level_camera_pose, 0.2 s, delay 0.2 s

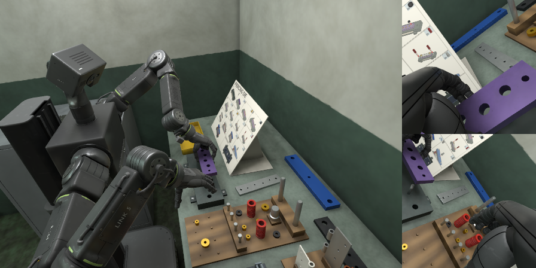R -64 472 430, 0 100 0, 81 0 59, 81, tips 13 -10 103, 18 89 104, 3 90 105, -11 90 102, -24 88 86. L -34 575 716, 3 99 -13, -98 0 -19, 46, tips 12 -9 104, 19 -68 105, 6 -68 105, -9 -36 47, -18 -35 43. Base. Camera 680, -5 54 84, 100 9 0
R484618357500600500581500559081t500500500i500500500m500500500r500500500l500500500 L491644429503599487402500481046t500500500i500500500m500500500r500500500l500500500 B500500500

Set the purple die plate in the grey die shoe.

L488647429503599487402500481031t502468491i499516497m499518495r500501500
